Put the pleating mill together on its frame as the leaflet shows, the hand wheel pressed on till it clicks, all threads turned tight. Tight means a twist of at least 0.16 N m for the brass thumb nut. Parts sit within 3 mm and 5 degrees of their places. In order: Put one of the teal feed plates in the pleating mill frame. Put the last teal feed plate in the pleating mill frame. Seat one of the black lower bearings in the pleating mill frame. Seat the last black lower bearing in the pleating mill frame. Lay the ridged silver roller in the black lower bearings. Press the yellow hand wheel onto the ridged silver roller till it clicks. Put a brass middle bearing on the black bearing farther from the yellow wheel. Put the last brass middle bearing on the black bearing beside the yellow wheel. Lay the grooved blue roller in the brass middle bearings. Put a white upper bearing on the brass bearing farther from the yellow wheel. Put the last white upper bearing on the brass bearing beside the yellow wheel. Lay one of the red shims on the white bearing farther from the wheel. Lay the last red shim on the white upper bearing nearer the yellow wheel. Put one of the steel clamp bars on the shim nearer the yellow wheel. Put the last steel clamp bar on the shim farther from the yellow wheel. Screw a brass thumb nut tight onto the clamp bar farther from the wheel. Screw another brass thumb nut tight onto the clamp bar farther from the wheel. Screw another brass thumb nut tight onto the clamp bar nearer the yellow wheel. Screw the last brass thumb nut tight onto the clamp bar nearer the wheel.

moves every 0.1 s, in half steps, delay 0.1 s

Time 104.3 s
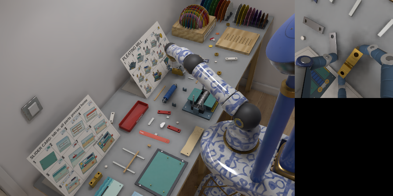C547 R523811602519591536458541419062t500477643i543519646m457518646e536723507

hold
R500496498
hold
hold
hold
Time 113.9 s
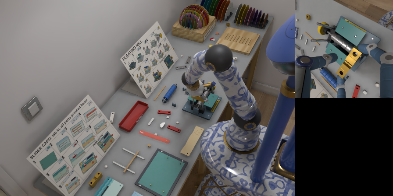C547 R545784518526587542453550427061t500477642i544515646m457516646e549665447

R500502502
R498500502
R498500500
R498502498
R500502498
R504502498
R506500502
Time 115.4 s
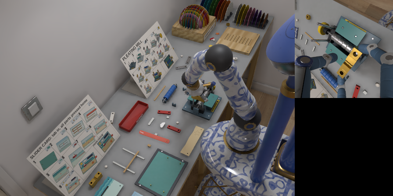C547 R545784519526587542453550427061t500477642i544516646m457517646e549665447

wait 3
R504502500
hold
R504502498
R502500498
R500500498
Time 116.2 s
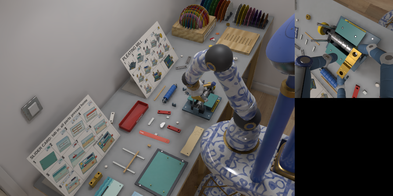C547 R545784518526587543453550427061t500477642i543516646m457516646e549665447

R498502500
R496502502
R496500504
R498500506
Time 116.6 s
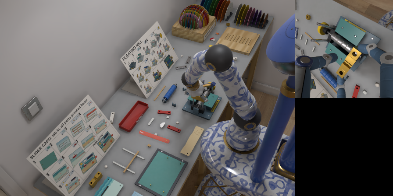C547 R545784518527587542453550427061t500477642i543515646m457516646e549665447

R502502506
R504502504
R504500502
hold
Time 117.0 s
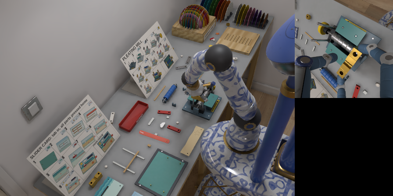C547 R545784519526587542453550427061t500477642i543516646m457516646e549665447

R502502500
hold
hold
hold
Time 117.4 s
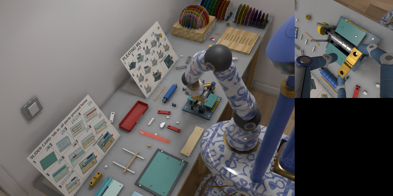C547 R545785519527587542453550427061t500477642i543517646m457517646e548665447

hold
R500520500
R500544500
R500558500
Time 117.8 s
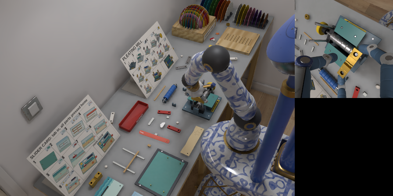C547 R545786519526587543453550427062t500477642i543517646m457517646e546666448

R502558500
R502544500
R502528500
R502512500
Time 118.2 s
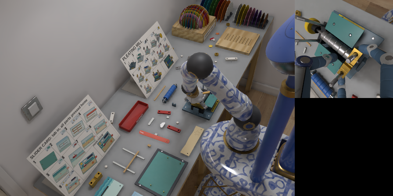C547 R545799519527586543454550427062t500477642i543517646m457518646e533674450

hold
hold
R500500500
hold
hold
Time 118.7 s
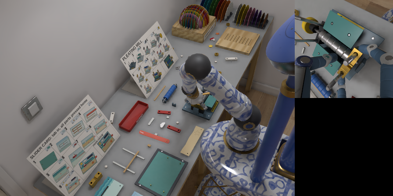C547 R545800519527586543454550427062t500477642i543517646m457518646e531676450

hold
Ri481494496m519493496
Rt500496501i483497497m517497497
Rt500483504i493503500m507503500
Rt500470505i504509501m496509501
Rt500471502i507511500m492508500
Ri508509500m493509500
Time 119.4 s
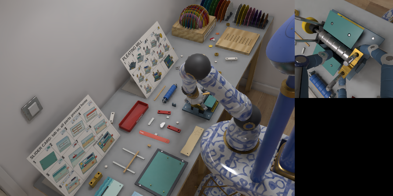C547 R545800519527586543453550427077t500460646i545521647m456521647e531676450

Rt500493500i505505500
Ri501502500m499503500
Ri499500500
Rm500499500
hold
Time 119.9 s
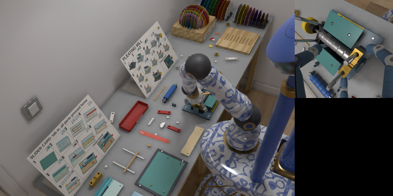C547 R545800519526587543453550427101t500442647i551529647m449529647e531676450

hold
R502472500
R502444500m501500500
R502434498
R494440496500498500500
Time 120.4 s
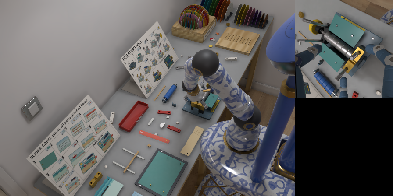C547 R545792519526587543453550427101t500442647i550529647m449529647e538671449

R465456478500492498500
R437474456500486498500
R412486438500480500500
R401494429500474500500
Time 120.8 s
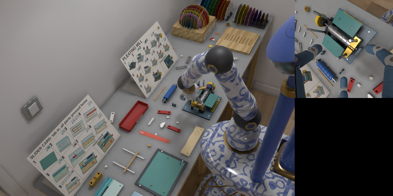C547 R538784514524587544458550425100t500442647i550529647m450529647e549665445

R395498425500470500500
R393500423500468500500e483510461
R393502423498468500500
R395502423498464500500
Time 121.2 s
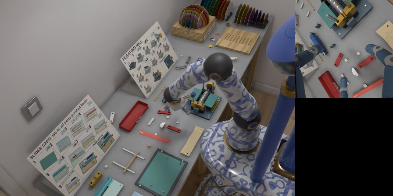C547 R513784496513586549477551417100t500442647i550529647m450529647e547666437

R395504423498462502500
R395504423498462502500
R393506425498460500500
R393506425498460500500
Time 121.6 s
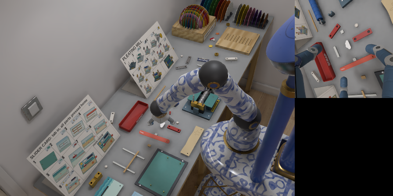C547 R490784479500587550500550413100t500442647i550529647m450529647e542669431

R393508425498460502500e468526474
R393508425498458502500
R391508425500458502500
R393510427500460502500
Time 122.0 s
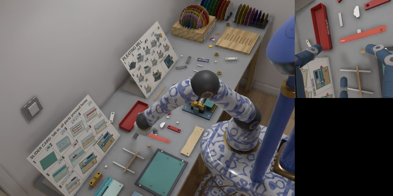C547 R466786463486587547526549417100t500442647i550529647m450529647e535674426

R393512427498460502500
R393512425498460502500
R391514427498462502500
R391514427498462502500
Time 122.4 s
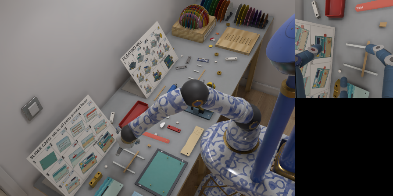C547 R443788446474587541549549428100t500442647i550529647m450529647e525683424

R391516427498464502500
R393520427500466502500
R393526429500470502500
R396530431498472504500
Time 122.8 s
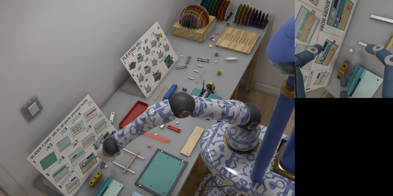C547 R420792430466588533566548442100t500442647i550529647m450529647e514697423

R415534446498478504500
R440536464500484504500
R467524484500490504500
R486510497
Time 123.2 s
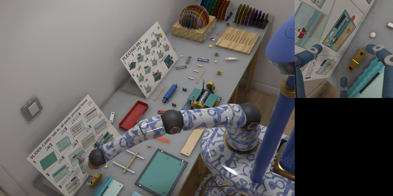C547 R404799419461588528573548451100t500442647i550529647m450529647e505719422

hold
hold
hold
hold
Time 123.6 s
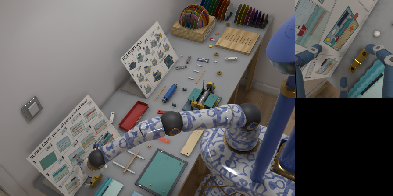C547 R403800419460587527573549452100t500442647i550529647m450529647e504721422

R500498502
R500498502
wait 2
R502514498
R506530496
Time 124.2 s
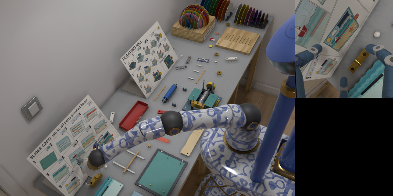C547 R403800419459587527573549452100t500442647i550529647m450529647e504721422

R504538496
R502538498
R500530500
R500520500
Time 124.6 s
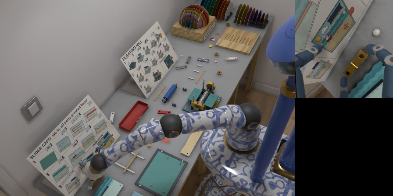C547 R404808418460587527573549452100t500442647i550529647m450529647e503724421

hold
hold
R500500500
hold
Rt500502500i499499500m502499500
